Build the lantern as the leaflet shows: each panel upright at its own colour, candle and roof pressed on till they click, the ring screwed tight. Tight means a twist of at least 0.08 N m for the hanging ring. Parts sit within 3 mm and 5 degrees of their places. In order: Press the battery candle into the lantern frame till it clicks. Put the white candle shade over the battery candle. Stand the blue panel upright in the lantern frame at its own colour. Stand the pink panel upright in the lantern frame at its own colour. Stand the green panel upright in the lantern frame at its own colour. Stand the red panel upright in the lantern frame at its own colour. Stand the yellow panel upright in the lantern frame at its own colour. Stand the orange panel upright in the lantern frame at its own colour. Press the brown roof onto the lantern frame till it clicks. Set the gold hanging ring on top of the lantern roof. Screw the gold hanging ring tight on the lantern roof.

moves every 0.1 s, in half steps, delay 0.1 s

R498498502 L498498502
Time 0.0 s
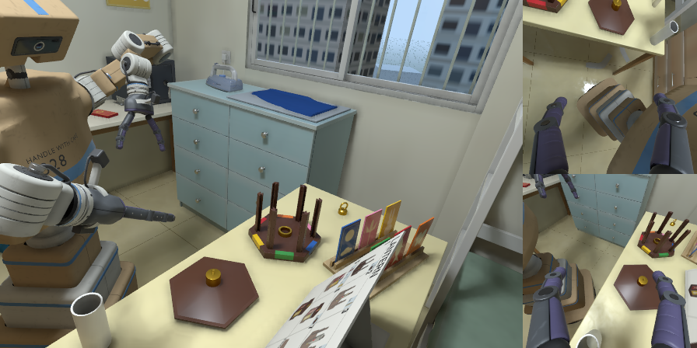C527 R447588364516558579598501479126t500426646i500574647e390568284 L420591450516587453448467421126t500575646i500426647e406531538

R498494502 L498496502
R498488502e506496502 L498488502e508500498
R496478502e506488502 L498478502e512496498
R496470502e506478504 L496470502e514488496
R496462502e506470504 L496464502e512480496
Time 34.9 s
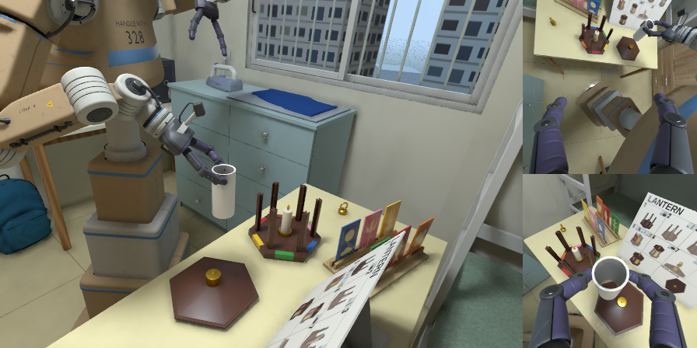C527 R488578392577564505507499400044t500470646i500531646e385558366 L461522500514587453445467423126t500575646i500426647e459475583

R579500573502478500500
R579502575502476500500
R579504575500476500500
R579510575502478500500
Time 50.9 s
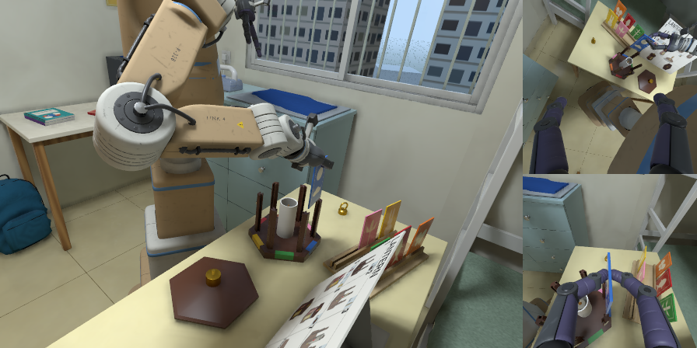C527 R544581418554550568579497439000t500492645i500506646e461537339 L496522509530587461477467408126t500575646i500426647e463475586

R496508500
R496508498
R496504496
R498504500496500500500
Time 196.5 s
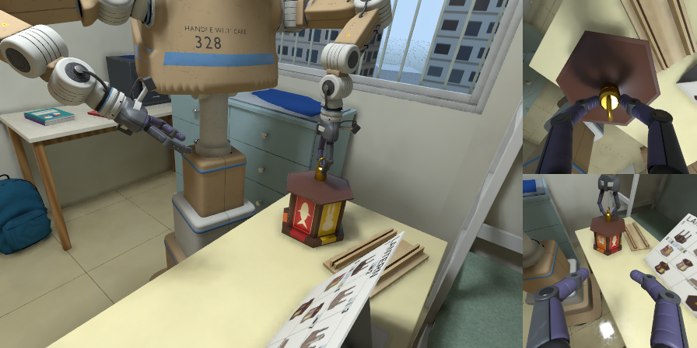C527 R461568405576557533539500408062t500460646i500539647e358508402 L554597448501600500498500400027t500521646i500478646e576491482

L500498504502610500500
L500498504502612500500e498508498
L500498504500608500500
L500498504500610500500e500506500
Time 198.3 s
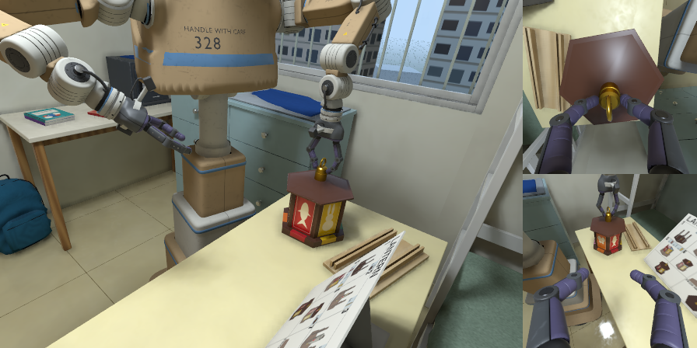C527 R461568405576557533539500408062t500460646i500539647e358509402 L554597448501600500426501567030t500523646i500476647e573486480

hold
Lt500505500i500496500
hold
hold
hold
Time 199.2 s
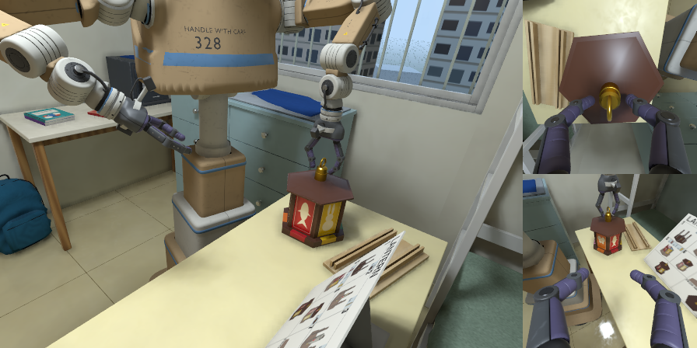C527 R461568405576557533539500408062t500460646i500539647e358509402 L554597448501600500419501559045t500531646i500470647e574487480

L500498504498394500500
L500498502498388500500
L500498502498384500500
L500498504498386500500
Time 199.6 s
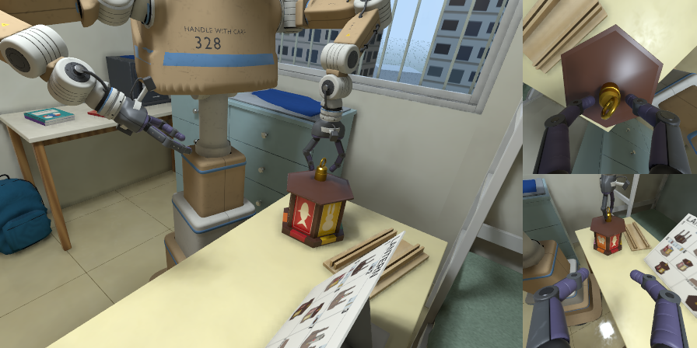C527 R461568405576557533539500408062t500460646i500539647e358509402 L553597448501600500401501487045t500531646i500470647e576491482

L502498504498412500500
L500498502500456500500
L500498502500488500500
hold
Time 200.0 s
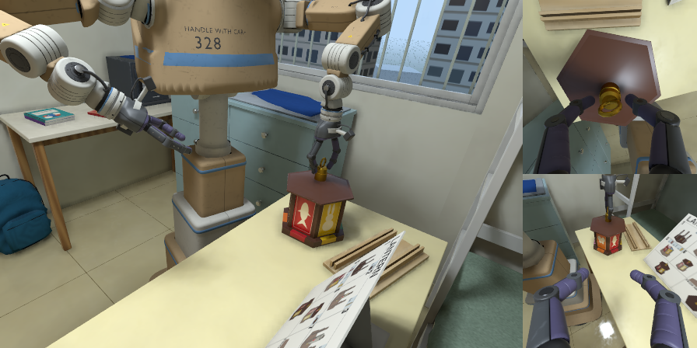C527 R461568405576557533539500408062t500460646i500539647e358509402 L554597448501600500420501441045t500531646i500470647e578494484

hold
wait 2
L500500504
hold
hold
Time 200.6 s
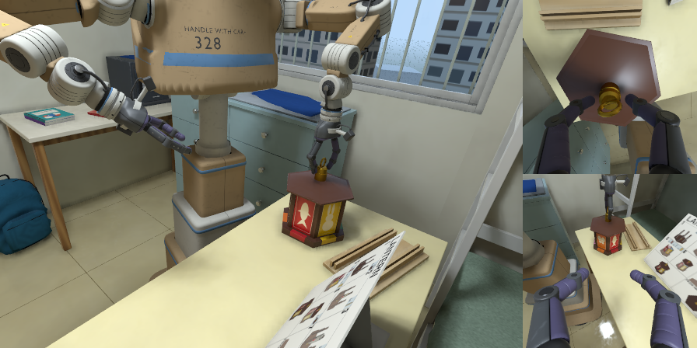C527 R461568405576557533539500408062t500460646i500539647e358509402 L554597448501600500420501441045t500531646i500470647e578495484

hold
Lt500494500i500505500
hold
Lt500494500i500505500
Lt500494500i500505500
Lt500494500i500505500
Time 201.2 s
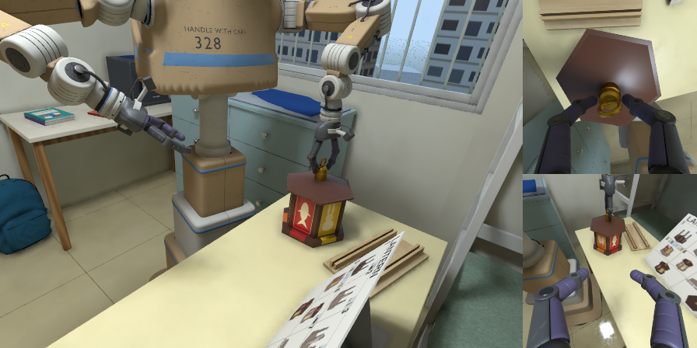C527 R461568405576557533539500408062t500460646i500539647e358509402 L553597448501600500420501441035t500525646i500474647e578495484

Lt500494500i500505500
Lt500500499i500505500
L502496504t500496498i500505498
Lt500490496i500514495
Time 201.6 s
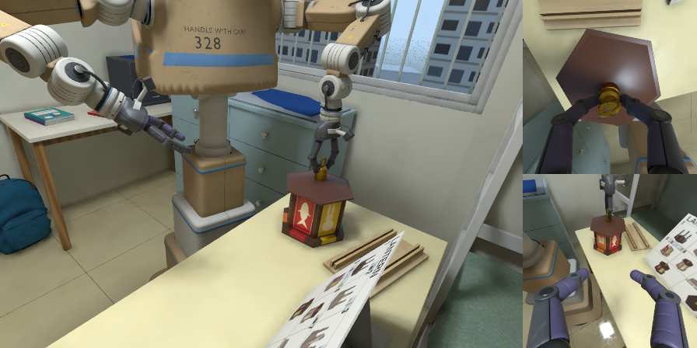C527 R461568405576557533539500408062t500460646i500539647e358509402 L553597448501600500420501441028t500522646i500478647e578495484

Lt500483494i500521492
Lt500482493i500521491
Lt500483494
hold
L502496502i500521492
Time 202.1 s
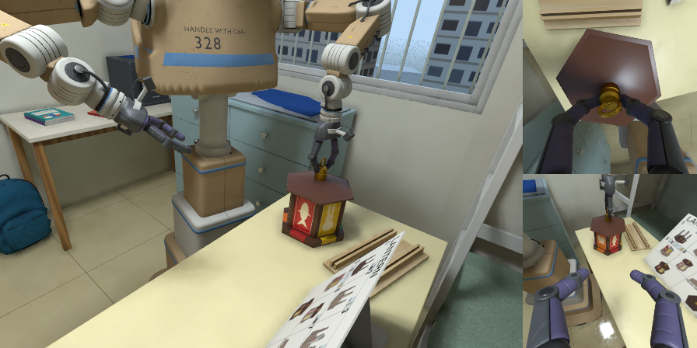C527 R461568405576557533539500408062t500460646i500539647e358509402 L554597448501600500420501441024t500521646i500480646e578495484

L502496502500508500500
L502496502500522500500
L502496502500534500500
L502496502500536500500
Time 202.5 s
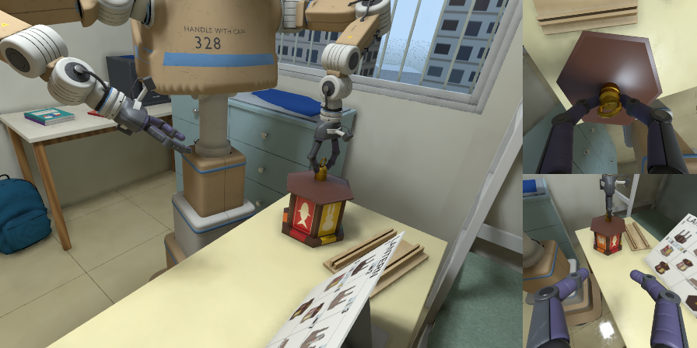C527 R461568405576557533539500408062t500460646i500539647e358509402 L554597448501600500414501449024t500520646i500480646e578494483

L502496502500536500500
L500496502500536500500
L500496502500536500500
L502496502500534500500
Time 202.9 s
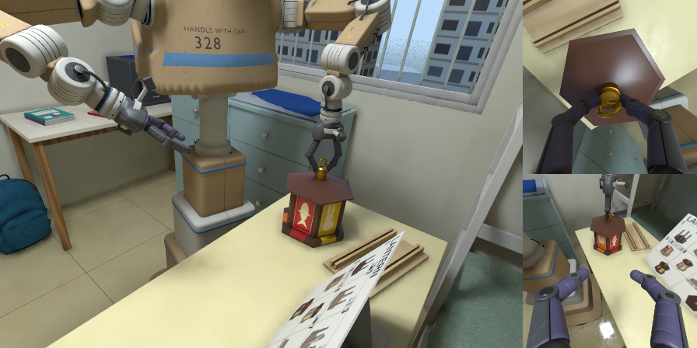C527 R461568405576557533539500408062t500460646i500539647e358509402 L554597448501600500404501473024t500520646i500480646e577493483

L502496502500534500500e490486492
L502496502500534500500
L502494502500534500500
L502496502500536500500
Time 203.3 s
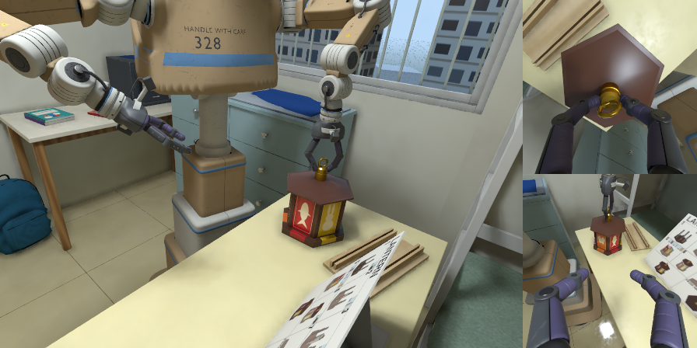C527 R461568405576557533539500408062t500460646i500539647e358509402 L554597448501600500400501497024t500520646i500480646e576491482

L500496502500536500500
L500494502500536500500
L500496502500534500500
L502496502498534500500
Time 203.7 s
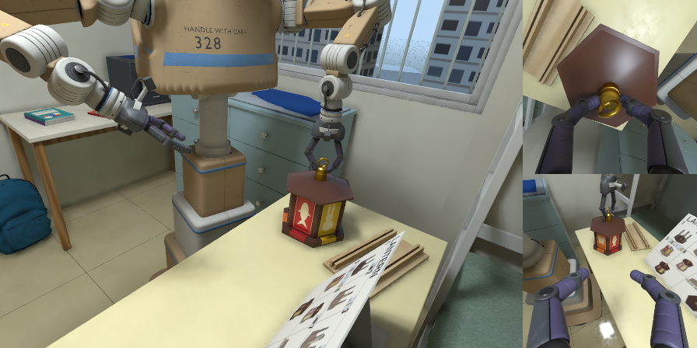C527 R461568405576557533539500408062t500460646i500539647e358509402 L554597448501600500403501523024t500520646i500480646e575490481

L502494502500536500500
L500496502500536500500
L500496502500528500500
hold
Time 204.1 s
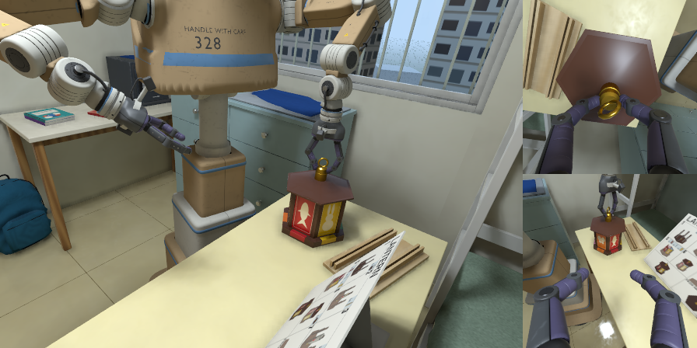C527 R461568405576557533539500408062t500460646i500539647e358509402 L554597448502600500411501545024t500520646i500480646e575488481

hold
L502496504500502500500
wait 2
L500496504500516500500
L500496504500526500500
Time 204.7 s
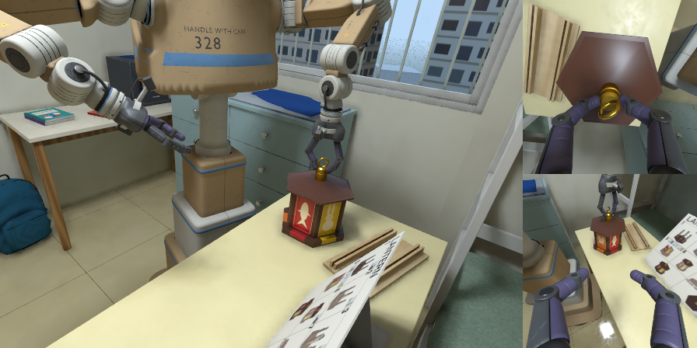C527 R461568405576557533539500408062t500460646i500539647e358509402 L554597448501600500412501548024t500520646i500480646e575488481

L500496502500522500500
hold
hold
hold
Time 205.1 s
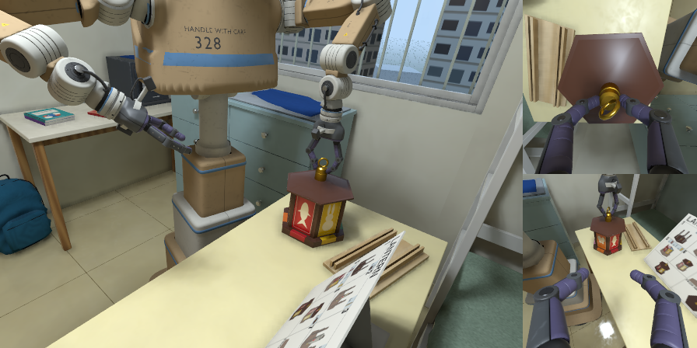C527 R461568405576557533539500408062t500460646i500539647e358509402 L554597448502600500419501558024t500520646i500479646e574487480

hold
L500494502
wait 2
Lt500488496i500517494
Lt500496499i500506499
Lt500501500i500499500
Lt500503500i500497500
Lt500504499i500495499
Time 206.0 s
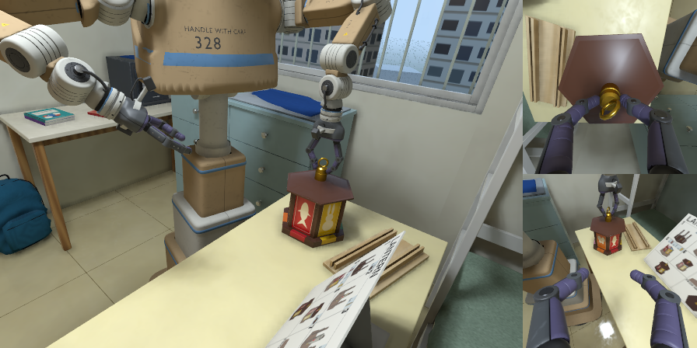C527 R461568405576557533539500408062t500460646i500539647e358509402 L554597448502600500419501558028t500522647i500478647e574487480

Lt500517499i500483499
Lt500522500i500479500
Lt500517500i500483500
Lt500507500i500492500
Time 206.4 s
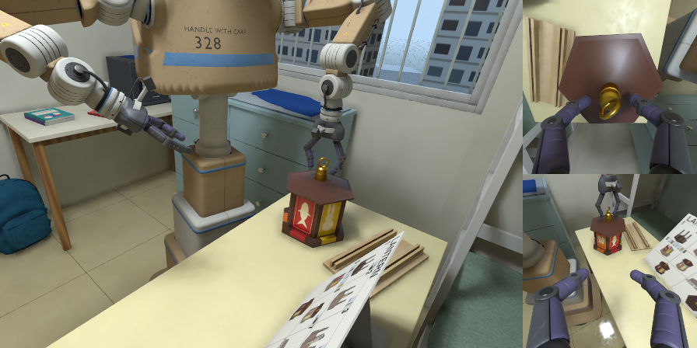C527 R461568405576557533539500408062t500460646i500539647e358509402 L554597448501600500419501559063t500541646i500461647e574487480

hold
L500496504i500499500
L500486504500494500500
L502472502500488500500
L500450504500478500500
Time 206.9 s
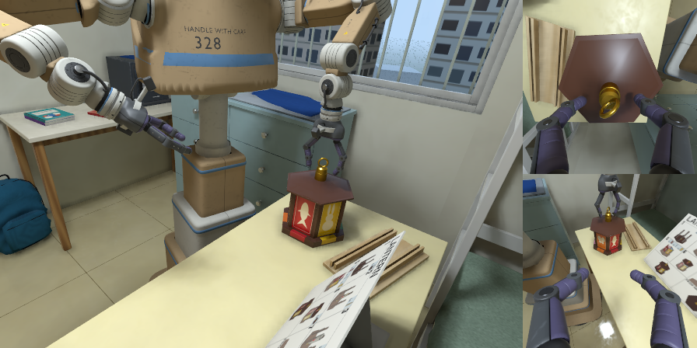C527 R461568405576557533539500408062t500460646i500539647e358509402 L553596448502600500418501558071t500544646i500457647e574486481

L498434510498470500500
L490432532498466500500
L481440556500464500500
L475446576502462500500
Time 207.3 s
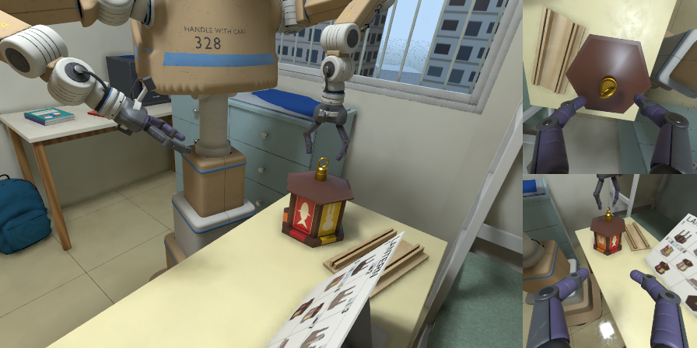C527 R461568405576557533539500408062t500460646i500539647e358509402 L553584450502600499409502541071t500544646i500456647e576479485

L473448586502462500500
L473452584500464500500e512462538
L477460574500468502500e504464532
L483470556502476502500e502474522
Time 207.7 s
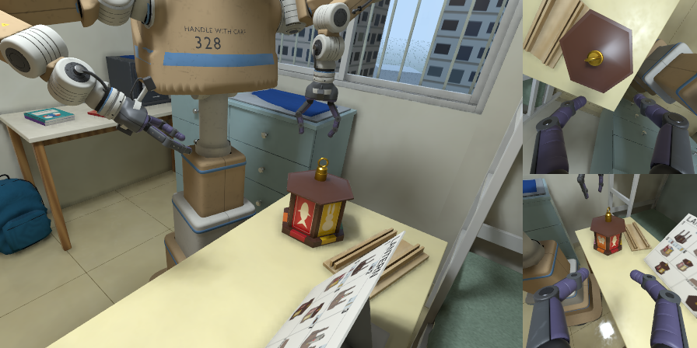C527 R461568405576557533539500408062t500460646i500539647e358509402 L547574466502600499401502515071t500544646i500456647e580471494

L490480536502486500500
L494490518502494500500
L498496508
hold
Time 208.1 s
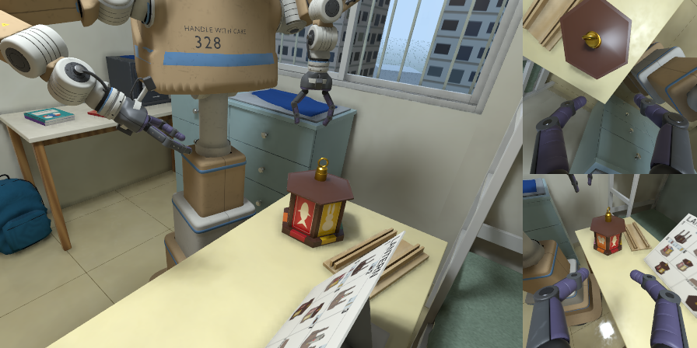C527 R461568405576557533539500408062t500460646i500539647e358509402 L545569474502600499400502503071t500544646i500456647e580466497

hold
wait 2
L500500504
hold
hold
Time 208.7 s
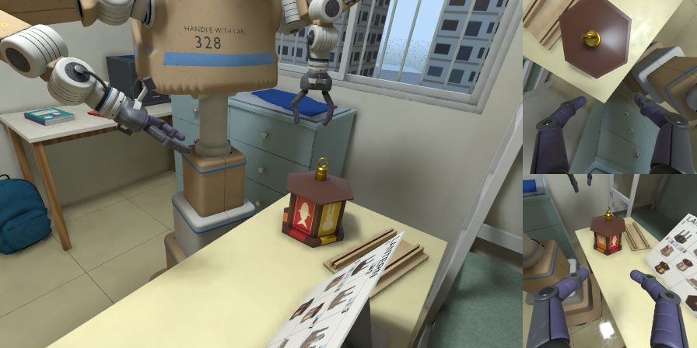C527 R461568405576557533539500408062t500460646i500539647e358509402 L545570474502600500400502503071t500544646i500456647e580466497

hold
hold
hold
hold
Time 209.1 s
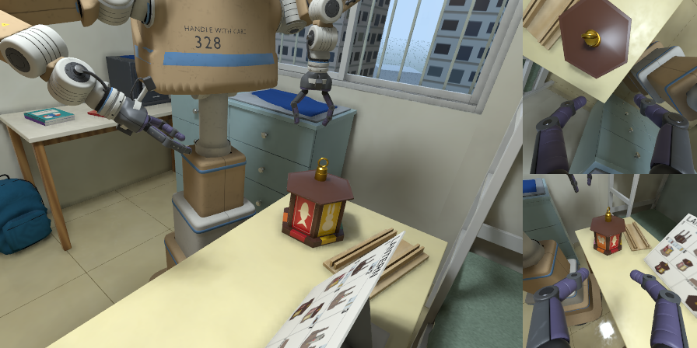C527 R461568405576557533539500408062t500460646i500539647e358509402 L545570474502600500400502503071t500544646i500456647e580467497

hold
hold
hold
hold
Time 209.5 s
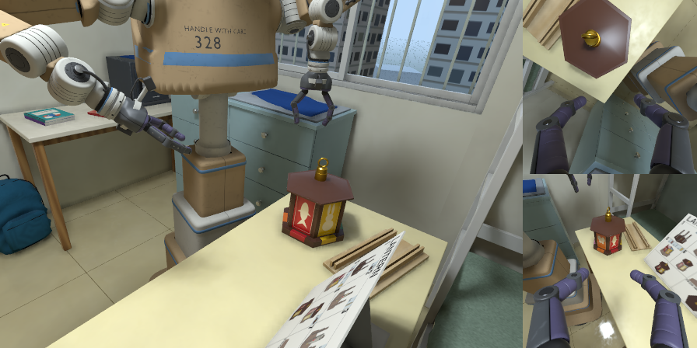C527 R461568405576557533539500408062t500460646i500539647e358509402 L545570474502600500400502503071t500544646i500456647e580467497

done
